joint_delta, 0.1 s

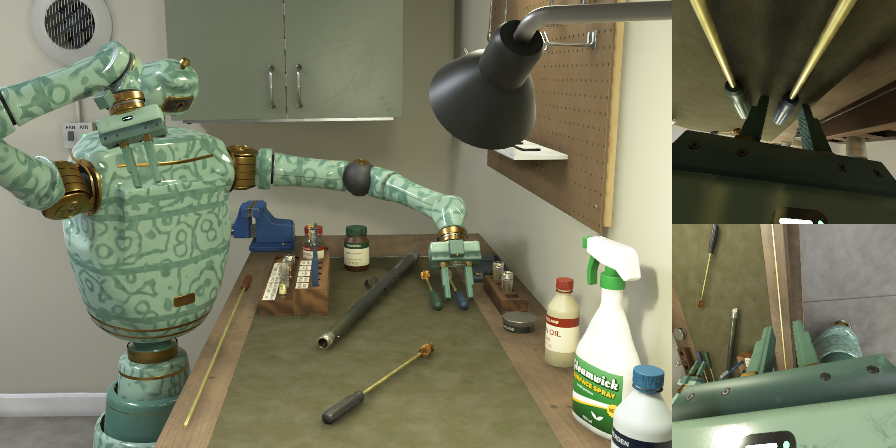R joints 142 55 -89 116 -115 125 -121, 427 -246 1222, 37 0 -93, -61 -76 -24, 24. L joints 92 48 -95 55 -72 58 -70, 686 354 919, 45 -46 -77, 72 69 2, 38. Torso joints 287. Base. Camera 1545 -929 1397, -68 71 -20, 72 69 -1

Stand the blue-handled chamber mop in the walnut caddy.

L500498500497500502499462 B500500500
